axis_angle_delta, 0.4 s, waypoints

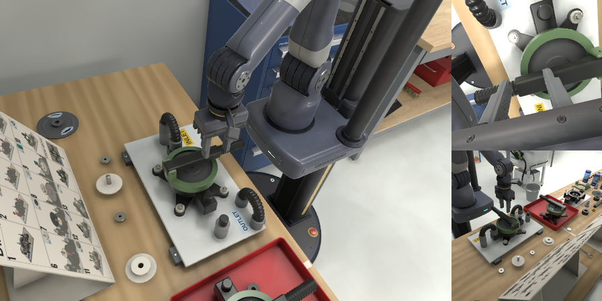R 383 96 133, 0 0 -100, 100 -1 0, 46. Base. Camera 709 546 740, -42 -53 -74, -86 50 13

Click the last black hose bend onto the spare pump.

position: -4.1 12.3 -1.0; rotation: 0.25 0.73 0.64 0.9
